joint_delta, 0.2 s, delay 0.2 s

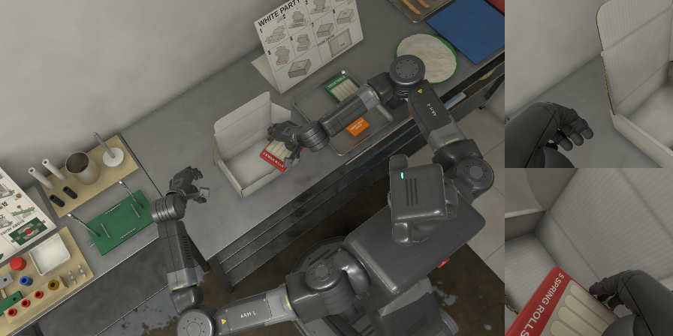R joints 94 19 -104 107 50 -72 80, 467 5 945, 1 -9 -100, 96 27 -1, 96, tips 16 -6 125, 21 106 124, 5 105 125, -13 104 121, -28 105 102. L joints 51 68 -43 97 95 -61 3, 488 314 1003, -10 -33 -94, -93 38 -3, 64, tips 15 -7 124, 21 -86 125, 4 -86 126, -12 -86 121, -28 -89 109. Torso joints 324. Base. Camera -42 423 2261, 36 -20 -91, -58 -81 -5

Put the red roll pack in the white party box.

R473312520264532421590486t500511502i500497502m500495501r500500500l500501500 L499500500502499501502501t500500500i500500500m500500500r500500500l500500500 B500500500
